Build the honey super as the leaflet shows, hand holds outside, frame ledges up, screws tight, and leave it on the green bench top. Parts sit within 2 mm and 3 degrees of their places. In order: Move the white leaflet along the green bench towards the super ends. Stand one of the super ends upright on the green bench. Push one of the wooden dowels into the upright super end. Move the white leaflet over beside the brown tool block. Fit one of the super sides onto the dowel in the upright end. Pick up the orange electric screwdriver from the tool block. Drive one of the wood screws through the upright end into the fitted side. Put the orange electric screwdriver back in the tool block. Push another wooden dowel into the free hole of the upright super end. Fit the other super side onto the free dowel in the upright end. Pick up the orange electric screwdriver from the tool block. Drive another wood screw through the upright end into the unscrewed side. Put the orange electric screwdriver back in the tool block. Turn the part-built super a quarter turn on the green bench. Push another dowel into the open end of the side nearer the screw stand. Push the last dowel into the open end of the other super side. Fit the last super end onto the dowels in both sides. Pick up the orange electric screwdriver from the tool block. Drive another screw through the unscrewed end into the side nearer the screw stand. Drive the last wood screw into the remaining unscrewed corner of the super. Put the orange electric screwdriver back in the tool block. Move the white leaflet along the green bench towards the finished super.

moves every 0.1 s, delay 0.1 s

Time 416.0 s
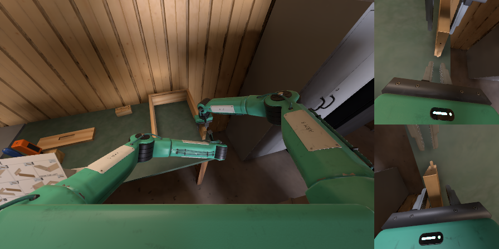C550 R525676388500600500403500474048e583573331 L533679364485571569598500521018e452613314 E500550

R500461498 L502453495e496480514
R499459500 L501447504e496477515
R499457503 L500447513e497476515
R499454511 L499448520e498474515
R499455520 L499450524e499474514
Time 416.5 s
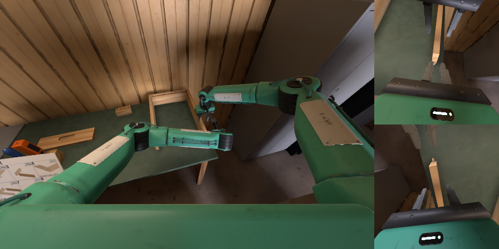C550 R526652391500600501403500475048e588558332 L534651367486571569598500520018e449601323 E500550

R499457527 L498451526e499474512
R499459531 L498452528e500474511
R499460533 L498452528e501472511
R498460533500500500500 L499452525
R499468525 L499462518
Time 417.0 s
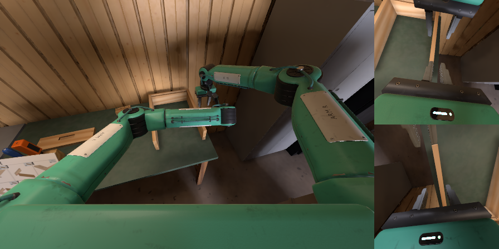C550 R526633406500600500403500475048e582553333 L533629380485571569598500521018e449589328 E500550

R499484511 L499481508
hold
hold
hold
hold
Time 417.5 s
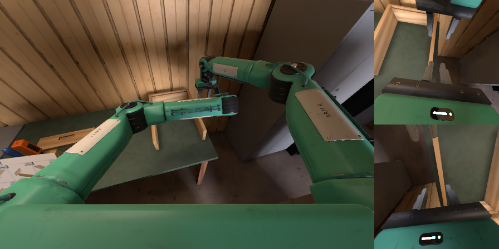C550 R525627411500600500403500475048e576551334 L533622384485571569598500521018e449584329 E500550

hold
hold
L499500498
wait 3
B500502499
B500508498
